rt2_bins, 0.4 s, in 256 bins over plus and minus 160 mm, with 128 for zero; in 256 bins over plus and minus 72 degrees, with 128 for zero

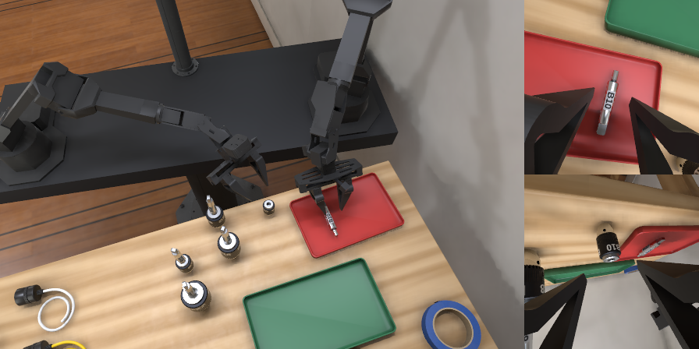R 336 168 81, 66 49 -57, -60 80 0, 54. L 408 338 70, 49 8 -87, 15 -99 0, 38. Camera 737 149 865, -49 4 -87, 15 99 -4

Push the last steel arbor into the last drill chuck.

0 131 133 123 131 126 128 46 128 128 120 128 127 128 108
